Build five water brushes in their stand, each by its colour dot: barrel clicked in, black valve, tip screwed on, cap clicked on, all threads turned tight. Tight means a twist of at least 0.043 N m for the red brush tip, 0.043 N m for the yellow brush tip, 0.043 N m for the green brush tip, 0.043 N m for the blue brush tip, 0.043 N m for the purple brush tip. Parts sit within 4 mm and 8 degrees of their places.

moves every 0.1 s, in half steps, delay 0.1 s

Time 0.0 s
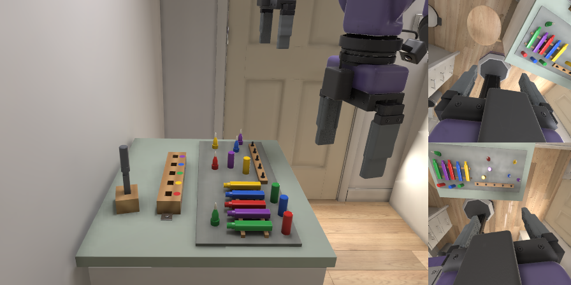C524 R538525458500600500473500596094e605446414 L548550351500600500473500596094e613457314

hold
B500500505
B500500518
L501500498 B500500537
R499498494 L501500496 B500500554
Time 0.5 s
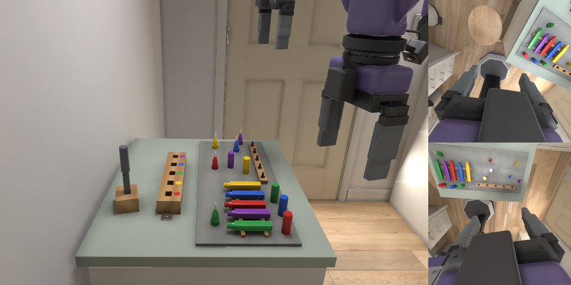C524 R536525455500600500471500596094e605446413 L549550349500600500471500596094e614457313

B500500566
R500498493 L502500494 B500500572
B500500572
R500500500 B500500566
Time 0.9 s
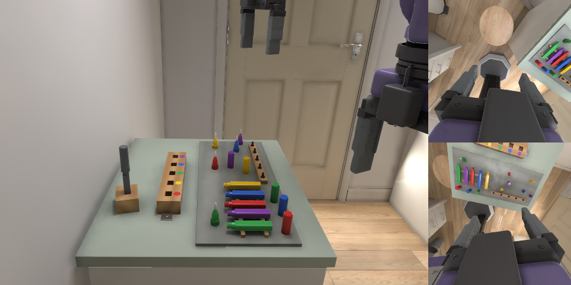C524 R525525430500600500454500589094e600446403 L557550328500600500454500589094e626457306

B500500554
R500500503 B500500538
B500500519
R501500506 L498500503
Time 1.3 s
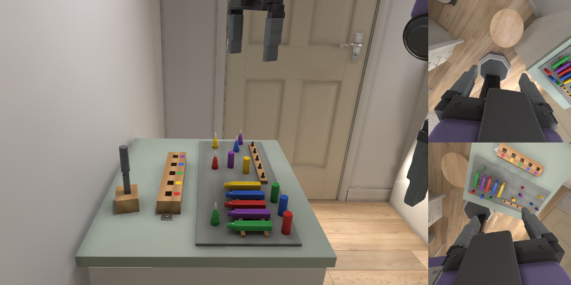C524 R520525411500600500443500582094e598446393 L565550314500600500443500582094e639457301

R500500507 L496500505
hold
hold
hold
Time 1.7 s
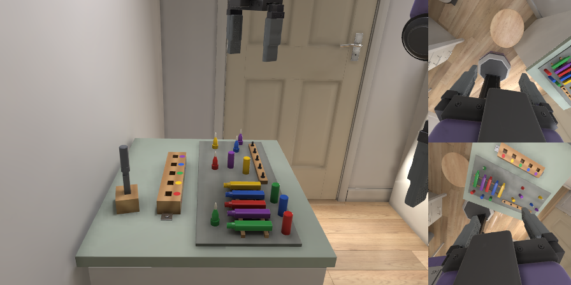C524 R519525411500600500442500582094e598446393 L565550314500600500442500582094e639457301

hold
hold
hold
R500502500 L500502500
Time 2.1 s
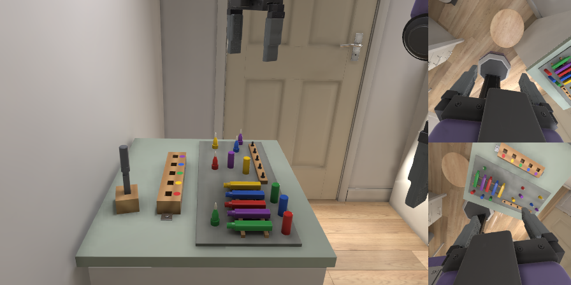C524 R519525411500600500442500582094e598446393 L565550314500600500442500582094e639458301

R500514500e500514500 L500514500e500514500
R500532500e500532500 L500532500e500532500
R500552500e500548500 L500552500e499550502
R500564500e498556499 L500564500e497558500
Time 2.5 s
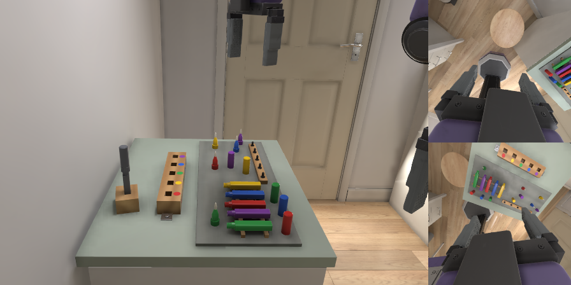C524 R519528411500600500442500582094e598448393 L565553314500600500442500582094e639459301

R500566500e498556499 L500566500e497558500
R500560500e498556499 L500560500e498556499
R500552500e500554500 L500552500e500554500
R502540501e504552501 L500540500e506550499
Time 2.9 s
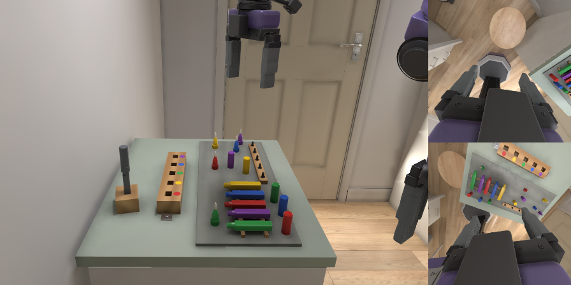C524 R519539411500600500442500582094e597457392 L565563314500600500442500582094e639469301

R502524501e504536501 L500524500e506534499
hold
hold
hold
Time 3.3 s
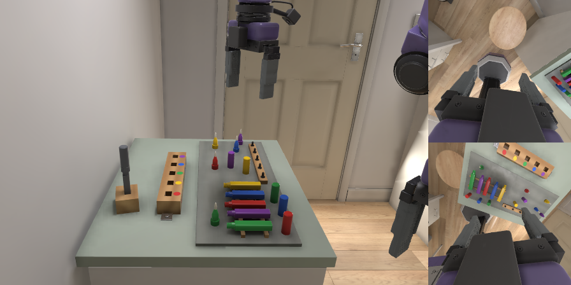C524 R519542411500600500442500582094e598463393 L565567314500600500442500582094e639475301

hold
R500504500501502498500
R499514502507510490500
R499528502513518482500
R498550503516526474500
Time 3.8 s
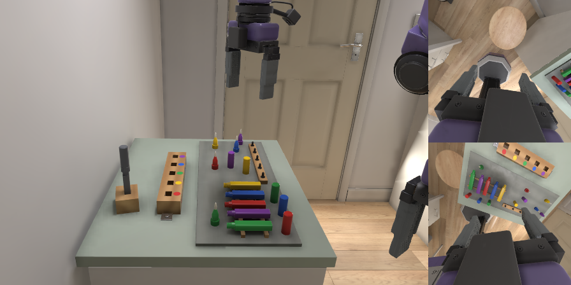C524 R519543411501600501443500582094e597464392 L565567314500600500442500582094e639475301

R496568505517528470460
R497582508516530467460
R499590509516530467460
R499592509513530468473e410558492
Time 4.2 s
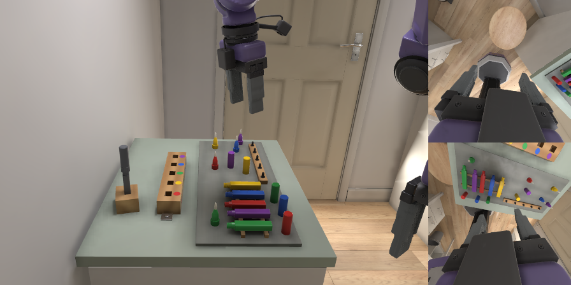C524 R519552411517598508456500590054e586469389 L565567314500600500442500582094e639475301

R499594509513530468500e409564496
R497594508511530468500e408570505
R497594508509530467500e408574515
R497592508507530466500
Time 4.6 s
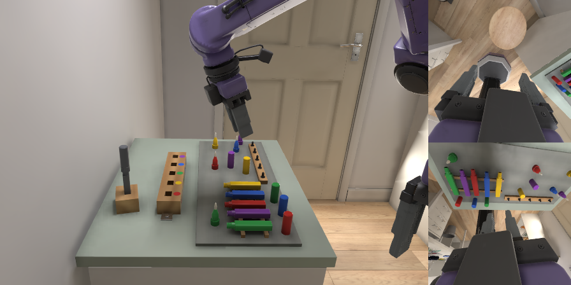C524 R519565413535593511470500595027e571479389 L565567314500600500442500582094e639475301

R500586507507528466500
R499574504505528466500
R499560504503528468500
R499538504502520477500
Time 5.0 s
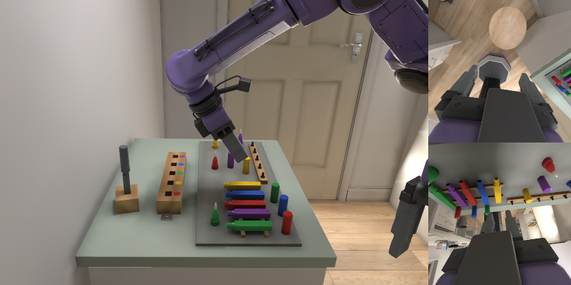C524 R518582414556583507488500599027e557492394 L565567314500600500442500582094e639475301

hold
hold
hold
hold
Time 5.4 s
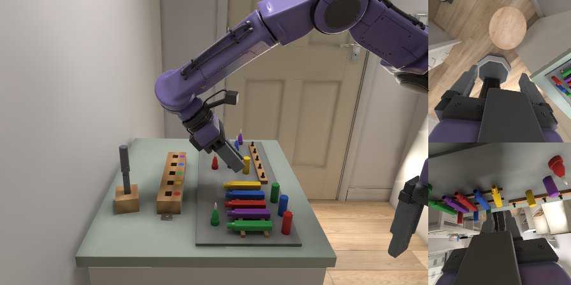C524 R518587415565576502497500600027e551498398 L565567314500600500442500582094e639475301

hold
R500524500
R500546500
R501562498
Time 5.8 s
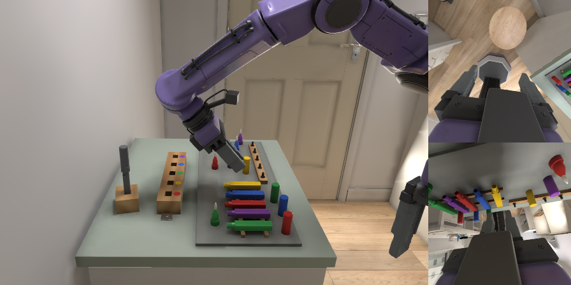C524 R518587414564576502497500600027e551498398 L565567314500600500442500582094e639475301

R500562500
R500550500e489534495
R500536500e492528494
R500520500
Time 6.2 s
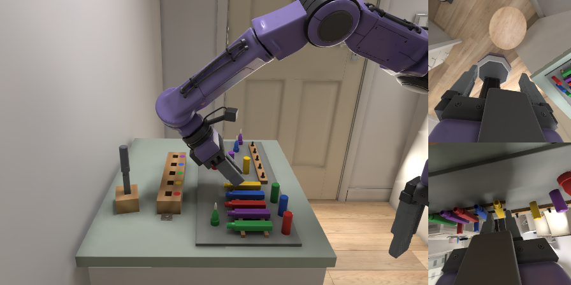C524 R518597414565576502497500600027e548505398 L565567314500600500442500582094e639475301

hold
hold
R500500500500502500473
hold
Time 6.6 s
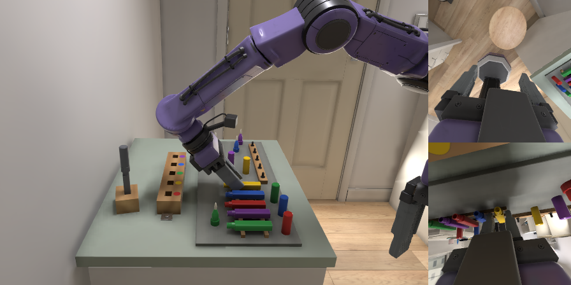C524 R518599414565576502497500600027e548507398 L565567314500600500442500582094e639475301

hold
hold
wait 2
R500484500500500507500
R496468499500500517500
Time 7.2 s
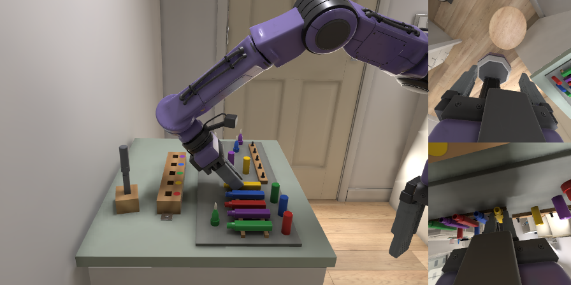C524 R518599414565576502498500600017e548507398 L565567314500600500442500582094e639475301

R487460498499500529500
R478462496499500539500
R468468497497498545500
R458472497498498548500
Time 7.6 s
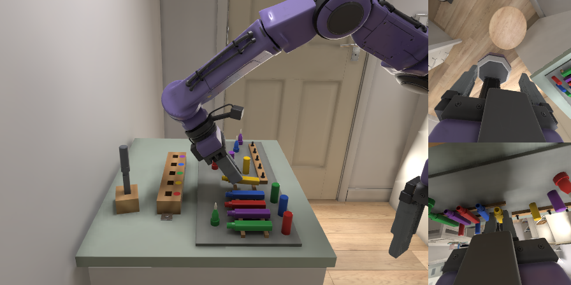C524 R516594414554584501498500600017e552499395 L565567314500600500442500582094e639475301

R454474496499500549500
R452474495499500549500e544460470
R452474495499500549500
R452476495499500549500
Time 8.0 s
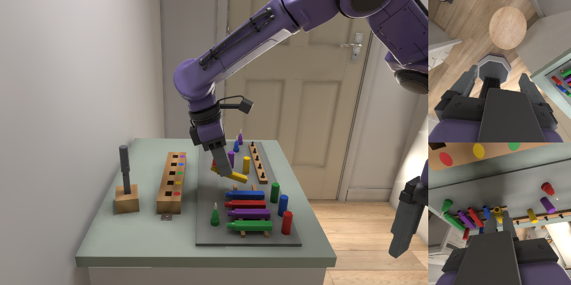C524 R510590414533594501497500600017e559491391 L565567314500600500442500582094e639475301

R452478495499500549500
R451480497499500549500
R451480497498500548500
R449480495498500548500
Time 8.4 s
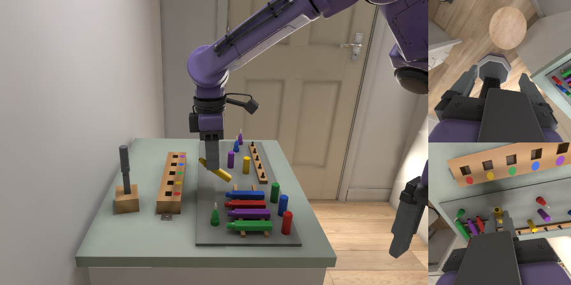C524 R501586413503600500497500600017e565485387 L565567314500600500442500582094e639475301

R450482494498500548500e527476497
R449482495498500550500e523476502
R449484495498500550500
R449486495498500550500
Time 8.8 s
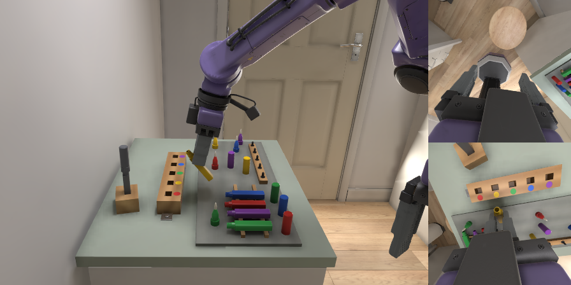C524 R493583412476597499497500600017e570481387 L565567314500600500442500582094e639475301

R451488497498500550500
R457494501499500546500
R473504510502502536500e473456705
R478502504501502530500e466482759
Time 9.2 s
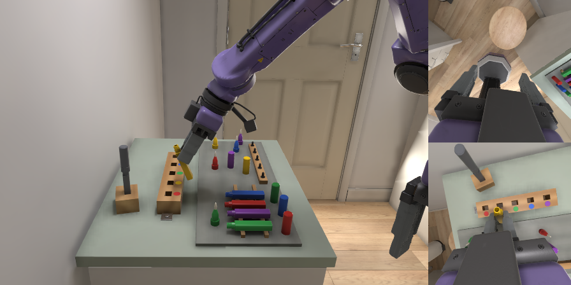C524 R485581411450587498497500600017e570475396 L565567314500600500442500582094e639475301

R479496495500500527500e471512743
R474490489498498533500e477540690
R477498494499500539500e475560647
R481504492498500540500e476566616
